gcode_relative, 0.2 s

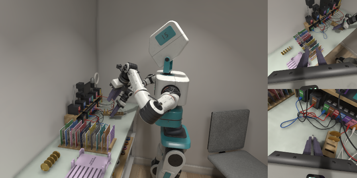R 512 -250 35, 52 25 -82, 43 -90 0, 10. L 409 212 370, 47 -33 -82, -57 -82 0, 30. Base. Camera 162 1278 767, 10 -95 -29, -99 -12 5

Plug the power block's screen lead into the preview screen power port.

T1 G91 G1 X-33.7 Y-0.4 Z17.0 A-0.3 B0.4 C-2.7 S0.2
